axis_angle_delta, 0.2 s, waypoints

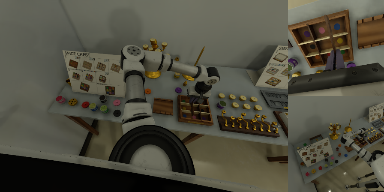R 627 -243 104, 0 0 -100, 0 100 0, 4. Base. Head 8 56. Camera 240 10 686, 55 8 -83, 14 -99 0

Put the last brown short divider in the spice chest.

position: 0.0 -1.2 -2.7; rotation: -0.86 -0.52 -0.04 0.4; gripper: 0.0
